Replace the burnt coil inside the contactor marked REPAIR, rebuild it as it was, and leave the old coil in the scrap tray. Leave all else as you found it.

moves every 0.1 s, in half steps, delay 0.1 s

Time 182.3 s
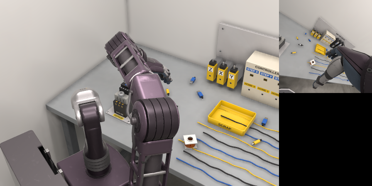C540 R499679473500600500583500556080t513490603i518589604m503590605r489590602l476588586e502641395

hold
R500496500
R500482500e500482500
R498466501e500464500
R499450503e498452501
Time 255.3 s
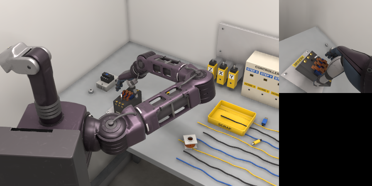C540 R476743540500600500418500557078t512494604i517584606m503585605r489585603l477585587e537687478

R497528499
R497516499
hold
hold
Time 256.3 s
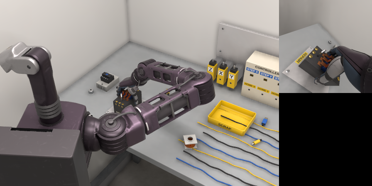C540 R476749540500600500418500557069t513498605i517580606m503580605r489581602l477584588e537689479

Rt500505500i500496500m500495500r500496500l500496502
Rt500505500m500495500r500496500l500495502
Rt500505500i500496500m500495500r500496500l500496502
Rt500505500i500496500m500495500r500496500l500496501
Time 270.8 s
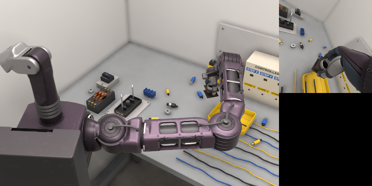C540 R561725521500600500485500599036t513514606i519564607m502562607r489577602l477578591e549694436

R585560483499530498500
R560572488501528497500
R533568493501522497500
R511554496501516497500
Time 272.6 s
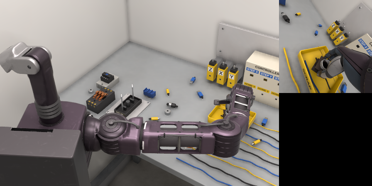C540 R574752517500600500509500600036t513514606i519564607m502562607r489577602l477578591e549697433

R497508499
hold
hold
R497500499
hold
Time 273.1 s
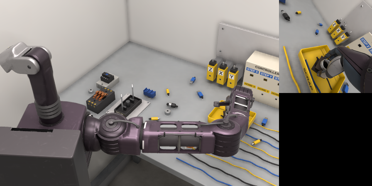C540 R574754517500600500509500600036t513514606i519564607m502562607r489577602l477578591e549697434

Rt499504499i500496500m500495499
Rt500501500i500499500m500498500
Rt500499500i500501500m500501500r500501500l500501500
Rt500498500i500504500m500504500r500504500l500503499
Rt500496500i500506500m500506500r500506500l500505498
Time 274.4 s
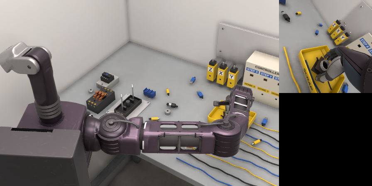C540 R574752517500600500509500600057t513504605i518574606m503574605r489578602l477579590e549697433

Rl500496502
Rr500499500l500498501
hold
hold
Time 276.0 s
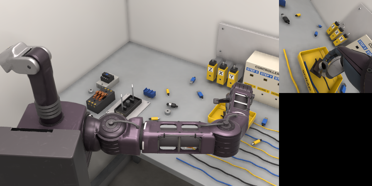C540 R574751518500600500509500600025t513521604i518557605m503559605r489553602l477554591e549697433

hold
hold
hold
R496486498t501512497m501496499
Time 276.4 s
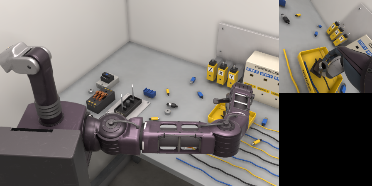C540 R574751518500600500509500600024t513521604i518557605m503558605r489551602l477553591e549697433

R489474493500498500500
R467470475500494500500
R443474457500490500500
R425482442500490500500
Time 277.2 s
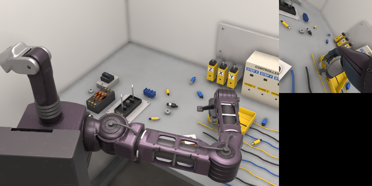C540 R551745501501600500498500600024t513521604i518557605m504558605r489551602l477553591e544702412

R418502439498490501500
R431500448498492501500
R447500459499492503500
R464500474
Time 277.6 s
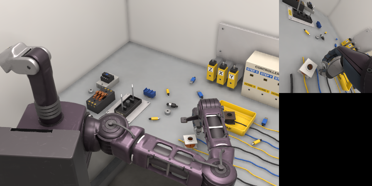C540 R538745490501600500492500600024t513521604i518557605m504558605r489551602l477553591e539703401

R478500485
R486500492500498500500
R490500494e495506496
R495500499e497510499
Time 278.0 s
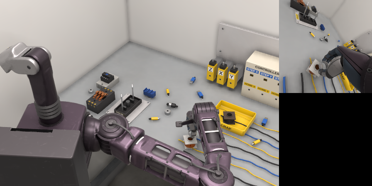C540 R534745487501600500490500599024t513521604i518557605m504558605r489551602l477553591e538704398

R497500502498500501500e501504502
hold
R498500501
hold
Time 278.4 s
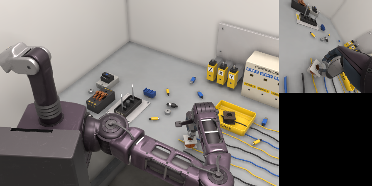C540 R534745487500600500490500599024t513521604i518557605m504558605r489551602l477553591e538704398

R497506502
R495516503
R495522503
R495524503
R497522502
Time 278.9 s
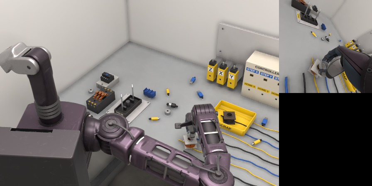C540 R534748488500600500490500599024t513521604i518557605m504558605r489551602l477553591e538704399

R497518502
R497512502
R497506502
R498502501
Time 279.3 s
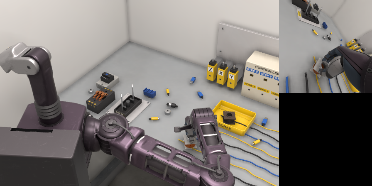C540 R533751488500600500490500599024t513521604i518557605m504558605r489551602l477553591e538704399

hold
hold
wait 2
R499500503
hold
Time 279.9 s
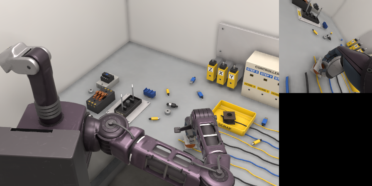C540 R534752488500600500490500599024t513521604i518557605m504558605r489551602l477553591e538704399

hold
hold
Rt501506499i500496499m500498499
Rt501500500i500499500m500499500
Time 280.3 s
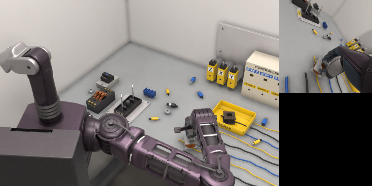C540 R534752488500600500490500599024t513521604i518557605m504558605r489551602l477553591e538704399

Rt500498500i500502500m500502500r500502500l500502500
Rt500496500i500504500m500505500r500505500l500505500
Rt499490500i500511500m500511500r500517500l500515501
Rt500483500i500518500m500517500r500523500l499520500
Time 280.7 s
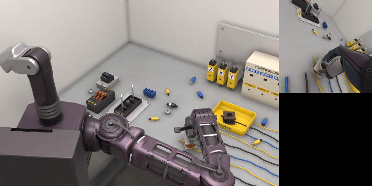C540 R534752488500600500490500599031t513517605i518560606m503562605r489554602l477556592e538704399

Rt500486500m500513500l499519499
Ri499508500r500511499l500511498
hold
hold
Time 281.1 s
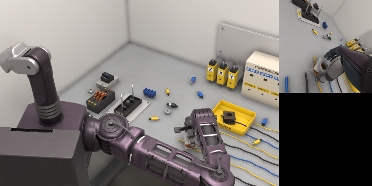C540 R534752488500600500490500599062t513502605i518576606m503576605r489577602l477577591e538704399

R499502503l500501500
R499508503
R499514503
R499514503
R499510503
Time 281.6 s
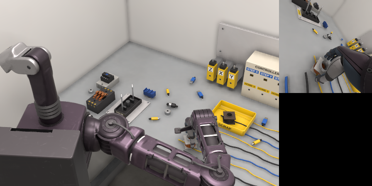C540 R534754488500600500490500599062t513502605i517576606m503576605r489577602l477578591e538704399

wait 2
R498500501
hold
Rt501506500i500496500m500495500
Rt502516500i501491500m500493500
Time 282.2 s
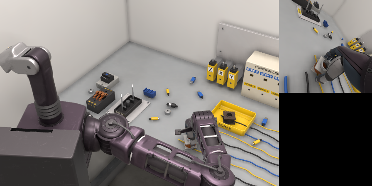C540 R534755488500600500490500599062t513502605i517576606m503576605r489577602l477578591e539704400

Rt502516500i502493501m499496502
Ri501494501m499496502
Rt501508500i500495501m499496502
Rt501508499i500493500m500494500
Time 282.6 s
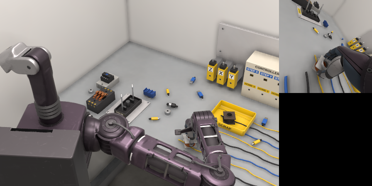C540 R534755488500600500490500599041t515516605i519569607m503570607r489577602l477578591e539704399

Ri500493500m500493500
Rt500507499m501492499
Rm501491498
Rm501491498
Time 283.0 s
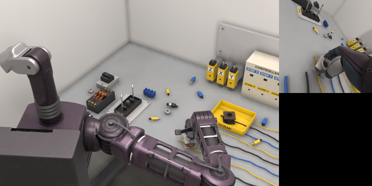C540 R534755488500600500490500599038t515516605i519567607m503565607r489577602l477578591e539704399

Rt500508499i500496500m500491498
hold
hold
R498486501e498506497
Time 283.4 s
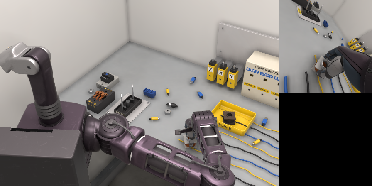C540 R534755488500600500490500599037t515515605i519566607m503563607r489577602l477578591e539704400

R498468501e497508495
R495440503502496499500
R492416507500488500500
R480404518500480500500
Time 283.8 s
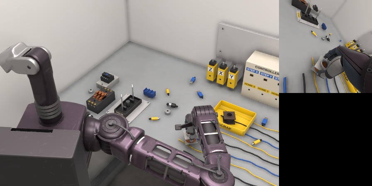C540 R534747488500600500488500599037t516515605i519566607m503563607r489577602l477578591e538705399

R465404532500476500500e525488548
R447418544500474500500
R435432556500474500500
R424452565500472500500
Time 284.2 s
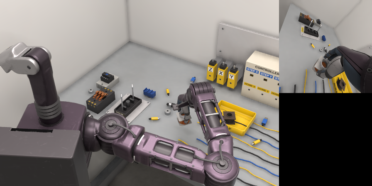C540 R525728496500600500470500595037t516515605i519566607m503563607r489577602l477578591e545701412

R418466570500472500500
R416480571500474500500
R415488572500474500500
R415494572500474500500
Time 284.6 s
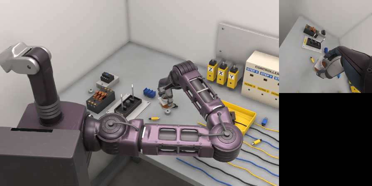C540 R511723509501600500455500589037t516515605i519566607m503563607r489577602l477578591e549696428

R413498573500472500500
R413500573501472502500
R414502571501474502500e476474606
R415508570500474500500
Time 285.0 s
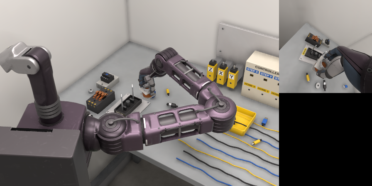C540 R493723526500600499437500578037t516515605i519566607m503563607r489577602l477578591e547689456

R419516568502474499500
R425540562502472499500
R436560553503474501500
R459572533501478502500
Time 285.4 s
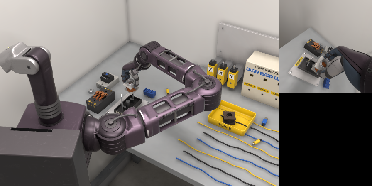C540 R479728537501600500425501566037t516515605i519566607m503563607r489577602l477578591e541688471

R481572515501484502500
R495558503
R499538498502498499500
R499518498
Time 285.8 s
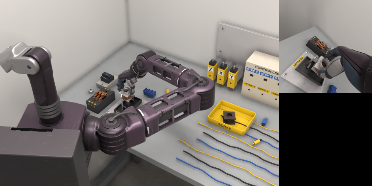C540 R476742541500600500419500559037t516515605i519566607m503563607r489577602l477578591e538694478

hold
hold
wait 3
R498496497
hold
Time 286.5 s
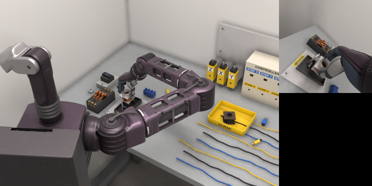C540 R476743541500600500419500559037t516515605i519566607m503563607r489577602l477578591e538694478

R498498497
hold
hold
R499500498495496503500
R502504499486492508500
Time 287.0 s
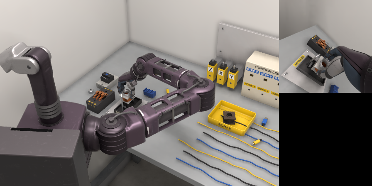C540 R476743540500600499419500558037t516515605i519566607m503563607r489577602l477578591e538695478

R503508501484490509500
R500510500
R499510498
R499510498
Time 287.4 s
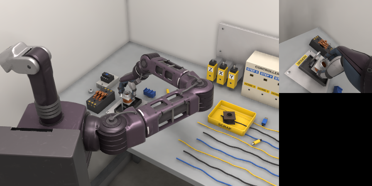C540 R476745540496600492416501554037t516515605i519566607m503563607r489577602l477578591e537696479

R499510498500500500500
R497510499
R497510499
R497510499
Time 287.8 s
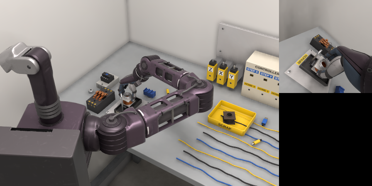C540 R476747540496600492416501554037t516515605i519566607m503563607r489577602l477578591e537697479

R499512498
R499510498e500500500
R499510498e500498500
R497508499
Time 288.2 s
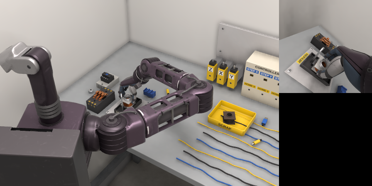C540 R477749540496600492416501554037t516515605i519566607m503563607r489577602l477578591e537698480

R496510498
R496510498
R499508498
R499504498
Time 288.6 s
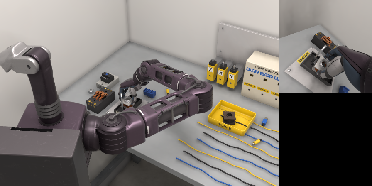C540 R476752540496600492416501554037t516515605i519566607m503563607r489577602l477578591e537698480

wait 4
R497500499
hold
hold
Rt500505499i500498500m500496499
Rt500501500i500499500m500499500
Rt500498500i500502500m500502500r500502500l500502499
Rt500496500i500504499m500504500r500505500l500504498
Rt499491500i500512498m500511499r500509500l500507497
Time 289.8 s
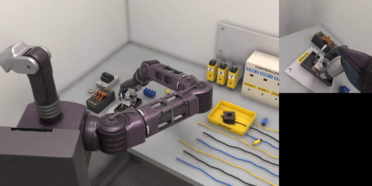C540 R476752540496600492416501554039t516513605i519567607m502563607r489577602l477578590e537699480

Rt498483499i499516497m501517498r500508500l499509496
Rt498489499i499510498m501513498r500506500l499508496
Rt498495499i499503500m501506499l499504498
Ri499498501r500498500l500499501
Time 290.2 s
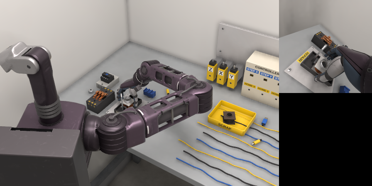C540 R476752540496600492416501554067t514500605i519581605m503578606r489587602l477586587e537699480

Rr500494500l500496502
R498490497r500492500l500494503
R498472497l500494503
R508454507502500499500
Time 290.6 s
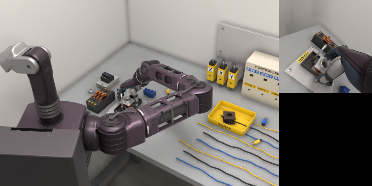C540 R476752540496600492416501554067t513500604i518579606m503579605r489582602l477584588e537698480

R529444527503500498500l500498501
R552450546507502496500
R567472561509502495500
R572492565509502495500
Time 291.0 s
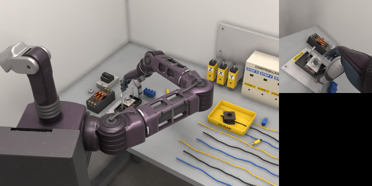C540 R484742546497600495417500555066t513500604i518579606m503579605r489579602l477580590e537695480

R569506560507502496500
R554512545505502497500e490502515
R531520526505502497500
R513518511
